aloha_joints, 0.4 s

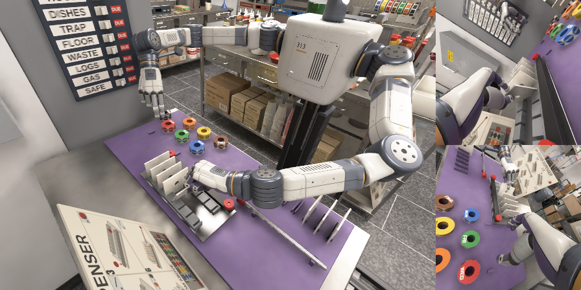R joints 80 58 -73 85 104 -67 -35, 603 -288 165, 0 0 -100, 53 85 0, 72, tips 15 3 124, 23 90 125, 7 90 126, -10 40 66, -21 39 60. L joints 66 26 -71 63 131 -35 -90, 712 13 93, 43 -46 -77, -7 84 -54, 0, tips 15 -40 124, 17 -54 125, 7 -45 63, -10 -43 56, -22 -42 51. Torso joints 721. Base. Camera 930 323 568, -55 -53 -65, -71 70 4
[1.146, 0.452, -1.236, 1.093, 2.295, -0.606, -1.577, 0.00, 0.015, -0.040, 0.124, 0.017, -0.054, 0.125, 0.007, -0.045, 0.063, -0.010, -0.043, 0.056, -0.022, -0.042, 0.051, 1.402, 1.011, -1.269, 1.479, 1.817, -1.174, -0.607, 0.75, 0.015, 0.003, 0.124, 0.023, 0.090, 0.125, 0.007, 0.090, 0.126, -0.010, 0.040, 0.066, -0.021, 0.039, 0.060, 0.721, 0.000, 0.000, 0.000]

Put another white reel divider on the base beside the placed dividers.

[1.349, 0.416, -1.500, 1.129, 2.077, -0.558, -1.273, 0.00, 0.017, -0.050, 0.121, 0.018, -0.044, 0.122, 0.007, -0.045, 0.063, -0.010, -0.044, 0.055, -0.022, -0.042, 0.051, 1.403, 1.010, -1.269, 1.478, 1.817, -1.175, -0.608, 0.74, 0.015, 0.003, 0.124, 0.023, 0.090, 0.125, 0.007, 0.090, 0.126, -0.010, 0.041, 0.065, -0.021, 0.039, 0.060, 0.721, 0.000, 0.000, 0.000]
